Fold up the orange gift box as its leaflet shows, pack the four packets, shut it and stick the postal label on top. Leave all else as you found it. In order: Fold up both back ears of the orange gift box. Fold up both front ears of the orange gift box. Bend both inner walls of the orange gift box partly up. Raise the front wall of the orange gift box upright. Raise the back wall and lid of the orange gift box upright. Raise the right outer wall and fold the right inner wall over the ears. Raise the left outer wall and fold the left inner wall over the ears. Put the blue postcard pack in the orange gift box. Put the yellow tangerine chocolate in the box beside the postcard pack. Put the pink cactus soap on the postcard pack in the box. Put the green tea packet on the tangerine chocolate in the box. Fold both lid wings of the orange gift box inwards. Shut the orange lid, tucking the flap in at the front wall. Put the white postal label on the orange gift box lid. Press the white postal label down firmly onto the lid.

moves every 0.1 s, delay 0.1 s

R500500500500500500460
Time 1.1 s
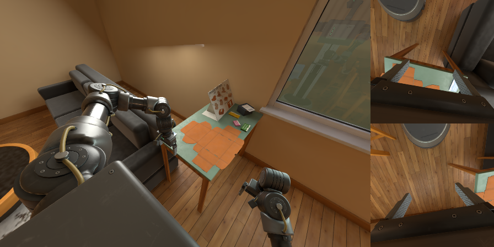C541 R580667304500600500423500564110e570637231 L475660374500600500423500564110e423565361 E541541

R500500500500500500460 L507500497500509500500
R500500500500500500460 L517501494500522500500
R500500500500500500460 L526501491500533500500
R501500500500500500460 L528501490500536500500
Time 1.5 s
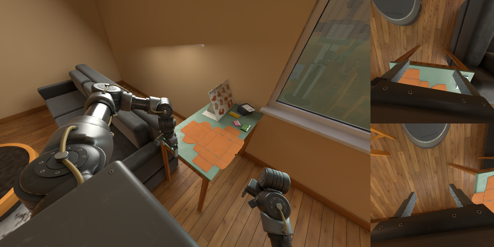C541 R580667304500600500423500564076e570637231 L480661372500600500437500578110e425566362 E541541

R501500499500500500460 L528501490500537500500
R500500499 L527501490500536500500
L527501490500536500500e527500506
L527501490500536500495e529497506
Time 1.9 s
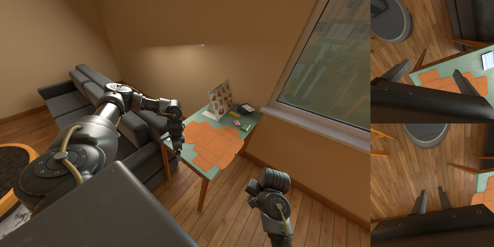C541 R580668304500600500423500564028e570637231 L491661369500600500483500599110e435567364 E541541

L527501490500536500500
L528501490500536499490
L528501490500536499500
L528501490501536499492
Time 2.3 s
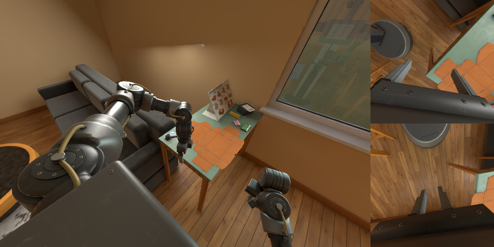C541 R580667304500600500423500564028e570637231 L502662365500600500533500594100e445567366 E541541

L527501490501536499500
L527501490501536498490
L528501490500536498500
L528501490500536498488e527498499
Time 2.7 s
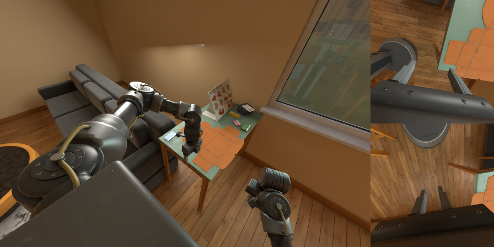C541 R580667304500600500423500564028e570637231 L513662361502600500575498566082e456567367 E541541

L528501490501536498500e527495499
L528501491501536498487
L527502490500536498500
L527501490500536498487
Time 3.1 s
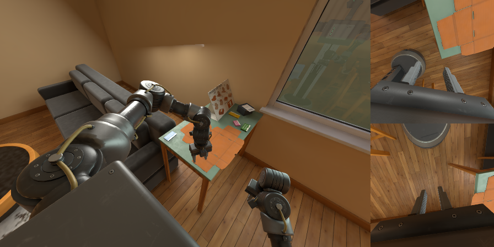C541 R580668304500600500423500564028e570637231 L524663357504600499598496522057e467566366 E541541

L527501490500536497500
L528501490501536497486
L528501489501536497500
L527501489500536497500
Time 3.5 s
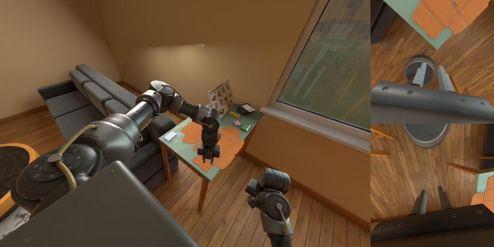C541 R580667304500600500423500564028e570637231 L535663353507600497596493472030e476566365 E541541

L521501492500529498500
L512500495500517499500
L505500498500507499500
hold
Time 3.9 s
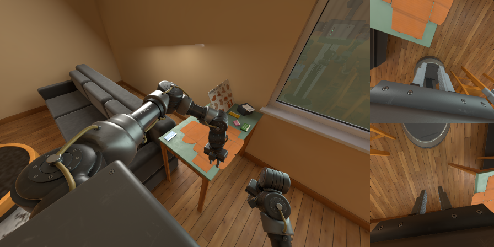C541 R580668304500600500423500564028e570637231 L542664350507600494581491441030e484565363 E541541

hold
hold
hold
hold
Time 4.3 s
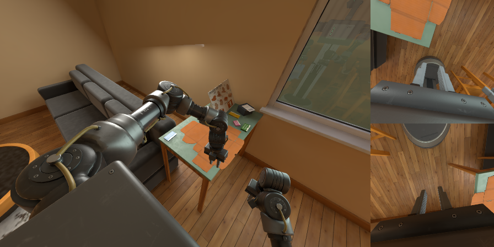C541 R580667304500600500423500564028e570637231 L543664350508600494580490441030e485565363 E541541

R502498503501498498500
R507495511503494495500
R513491521507487490500
R519485532510480484500
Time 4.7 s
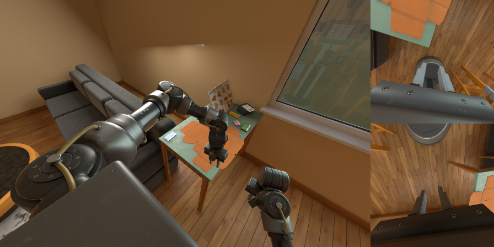C541 R582666307504600503420502560028e571636232 L543664350508600494580490441030e485565363 E541541

R522479542513474478500
R522472552514467474500
R517466559515460471500
R509461562514454468500
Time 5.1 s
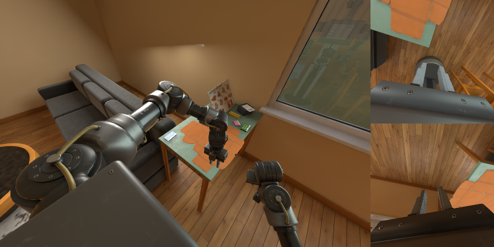C541 R590657325529592527406522527028e580632236 L543664350508600494580490441030e484565363 E541541

R499462561512449465500
R488466556509444463500e544468512
R479477545505441463500e545464511
R475491529499440465500e545461509
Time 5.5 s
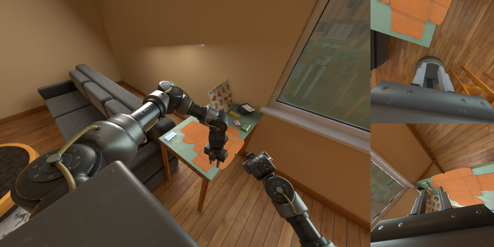C541 R588643348535568564430564470028e595622242 L543664350508600494580490441030e485565363 E541541

R477508512493440466500e544458506
R485522493487442468500e542455504
R498534473482446472500e539454501
R514540456477452476500e537453498
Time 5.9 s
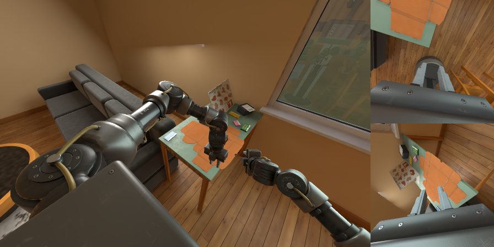C541 R580647351507566575506575434028e612605245 L543664350508600494580490441030e484565363 E541541

R530540442474457480500e534452496
R541534433472464484500e529454495
R549526428471470488500e525457493
R550516428472477492500e521461493
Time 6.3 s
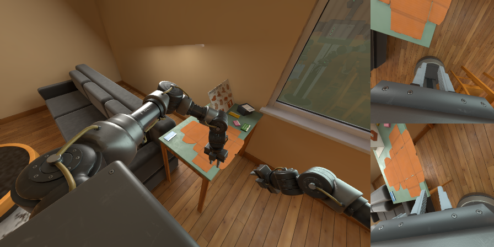C541 R592662329493588547561542433028e626587244 L543664350508600494580490441030e484565363 E541541

R547507433474483495500e517466493 Le503497499
R540501441478488497500e513471493
R532497453483492498500e509477495
R523497465487495499500e506484496
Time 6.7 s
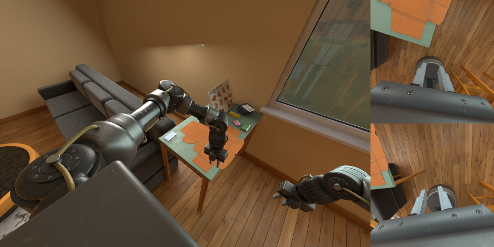C541 R610665303492598515578516439028e633573240 L543664350508600494580490441030e485564363 E541541

R513497480492497500500
R505499491496499500500
R501499498
hold
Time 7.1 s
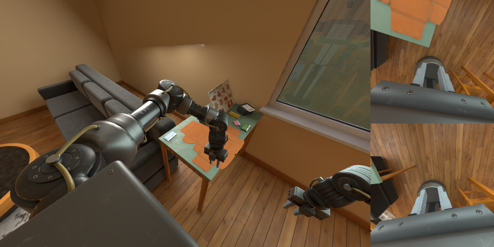C541 R615664296492600506580510441028e635569239 L543664350508600494580490441030e485564363 E541541

hold
B502500498
B508500492
B517500482
B526499472
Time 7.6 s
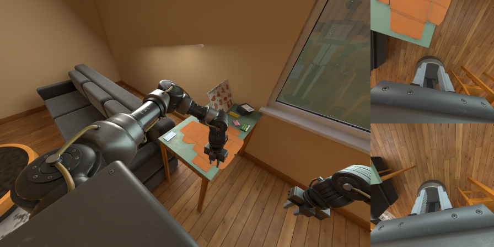C541 R616663297493600506580509441028e636569240 L543663351508600494580490441030e486564363 E541541

R504503501 B535499463
L505501501 B543498456
B550498449
B556497442
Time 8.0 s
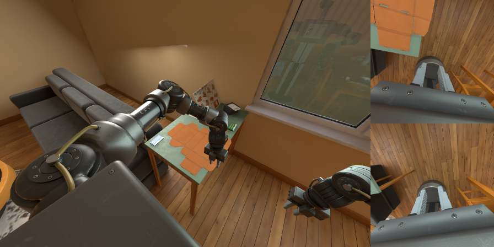C541 R616664296493600506580509441028e636569239 L543664350508599494580490441030e485564363 E541541

B560497438
R501500499 B564496433
B567496430
L502501499 B568495430
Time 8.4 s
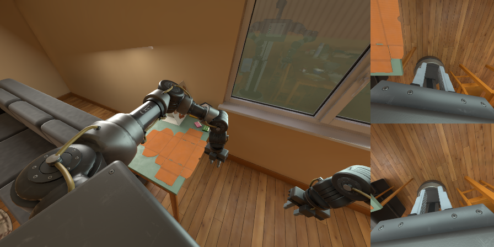C541 R616663296493600506580509441028e636569239 L543663350508599494580490441030e486564363 E541541

L502500499 B567495431
B565496432
B563496436
B559496440
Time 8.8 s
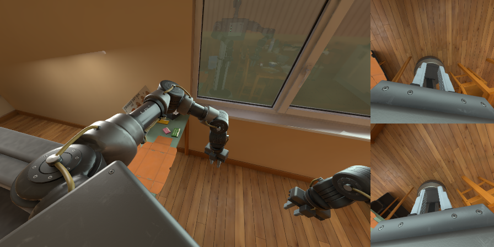C541 R615664296492600506580510440028e635569238 L543664350508600494580490441030e485564362 E541541

B554497444
B548497451
L499499499 B540498459
L497499498 B533498467
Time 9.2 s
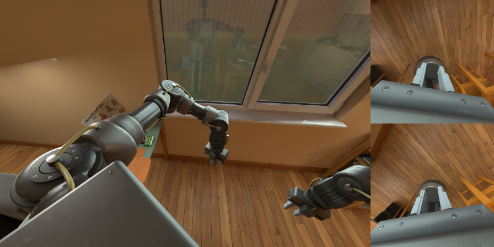C541 R615664296492600506580510441028e635569238 L543664350508600494580490441030e485564362 E541541

R497498499 B524499477
B515499486
L497499500
R497498500 B503499501
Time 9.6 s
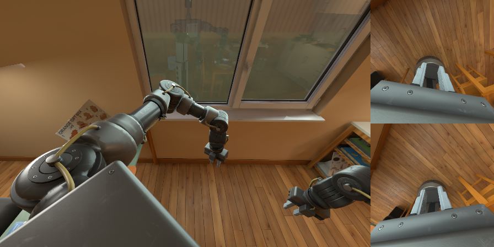C541 R615664296492600506580510441028e634569239 L543664350507600494580490441030e484564362 E541541

B505499508
B511499517
B515500527
L501502503 B519500536
